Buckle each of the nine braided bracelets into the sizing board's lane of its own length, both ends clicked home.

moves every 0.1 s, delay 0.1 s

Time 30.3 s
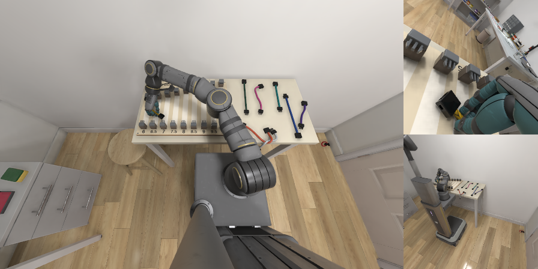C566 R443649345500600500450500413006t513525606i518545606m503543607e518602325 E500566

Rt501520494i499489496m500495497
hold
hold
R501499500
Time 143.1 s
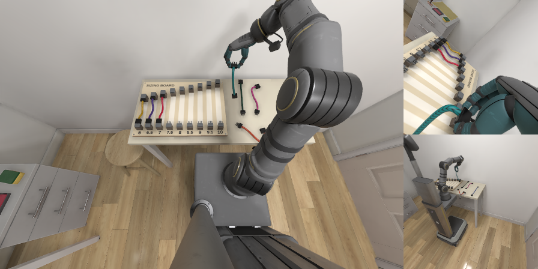C566 R533594364500600500402500518021t513521605i518554606m504555605e548546285 E500566

R463512480500476500500
R465513480500476500500
R466513481500476500500
R468514482500476500500
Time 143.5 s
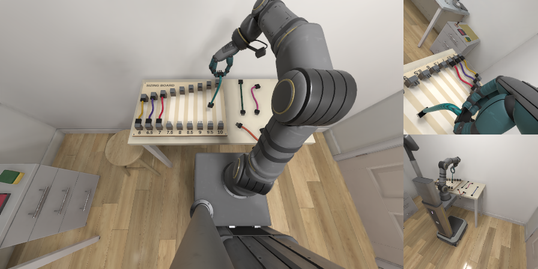C566 R519598357500600500401500490021t513521605i518554606m504555605e546546285 E500566

R470514484500475500500
R472513485500476500500
R475513487499476500500
R477512489500476500500
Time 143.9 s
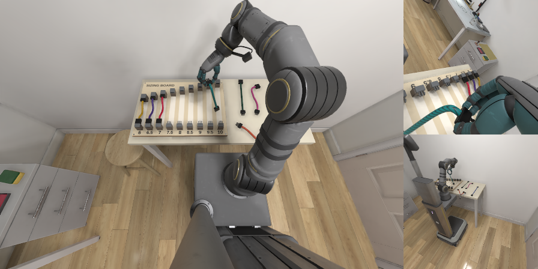C566 R509603352500600500408500461021t513521605i518554606m504555605e544547288 E500566

R480512491500476500500
R483511493500478501500
R487509495500481501500
R492507498500486500500
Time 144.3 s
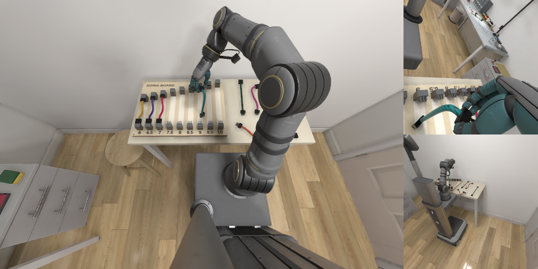C566 R501607348500600500422500437021t513521605i518554606m504555605e543549293 E500566

R495504499500490500500
R498502500
hold
hold
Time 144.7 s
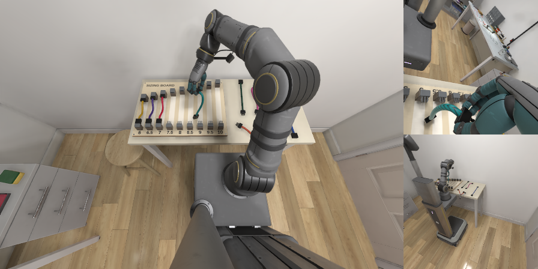C566 R498610347500600500432500427021t513521605i518554606m504555605e542551297 E500566

hold
hold
hold
R502499500
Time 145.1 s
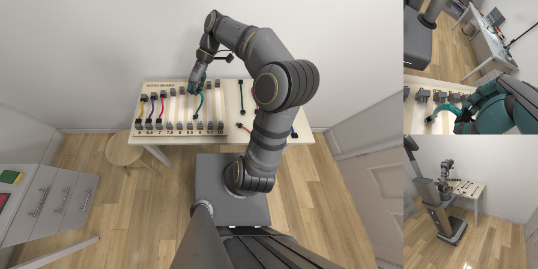C566 R498610347499600500432500427021t513521605i518554606m504555605e542551297 E500566

hold
hold
hold
hold
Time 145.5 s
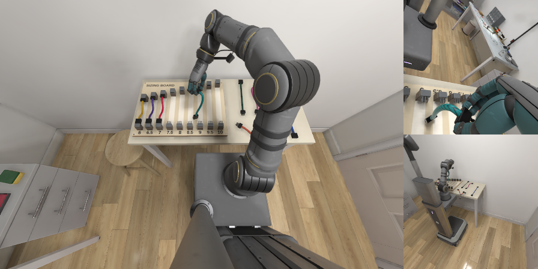C566 R499609347499600500432500427021t513521605i518554606m504555605e542551297 E500566

hold
R495500503500501500500
R487501507500504500500
R474503514500509500500
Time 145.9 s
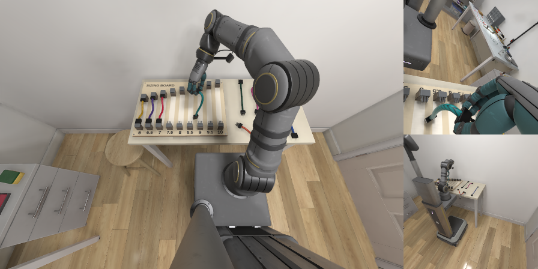C566 R498610348500600500431500427021t513521605i518554606m504555605e542551297 E500566

R463507519500515500500
R457512522500520500500
R456517522500523500500
R459521521500525501500
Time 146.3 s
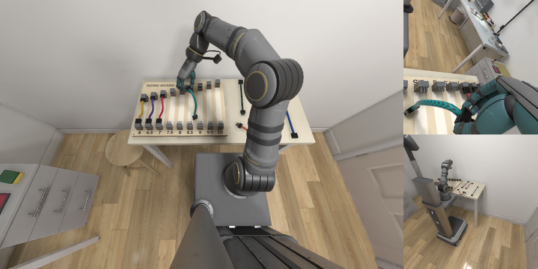C566 R486612354500600500420500440021t513521605i518554606m504555605e539555302 E500566

R463524519500526501500
R468527517500526501500
R471530516500525500500
R475534516501525500500
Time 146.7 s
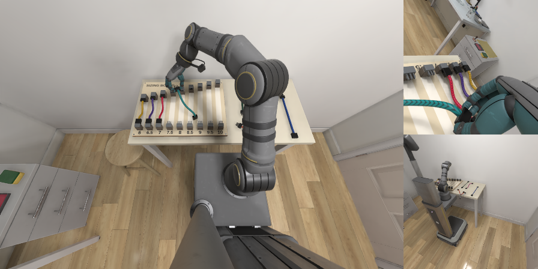C566 R473621360500600499406500466021t513521605i518554606m504555605e535558306 E500566

R477538515501525500500
R480540514501523500500
R485540513500520500500
R490533510500515501500t504521493m500494497
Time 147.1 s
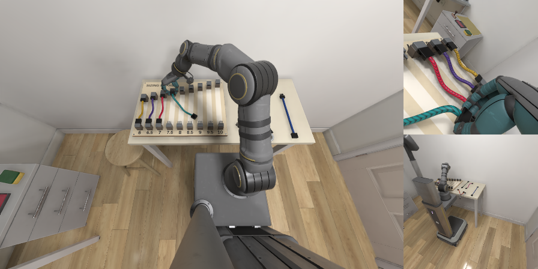C566 R465634366500600499400500494021t513521605i518554606m504555605e531561308 E500566

R494524507500510501500
R498513503
R500505502501502500500t502520494
hold
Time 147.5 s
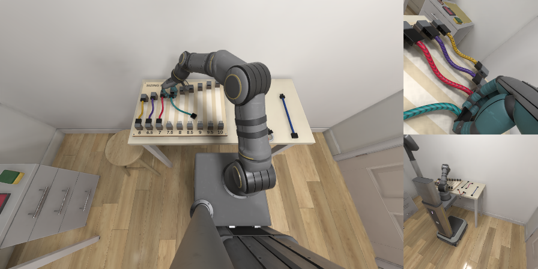C566 R463641368499600499400499505020t515522604i518554606m504555605e530564310 E500566

hold
hold
R501500502500497500500t502526490i499482493m500493497
R501501505501494500500t502527490i499481493m500492497
R501501508
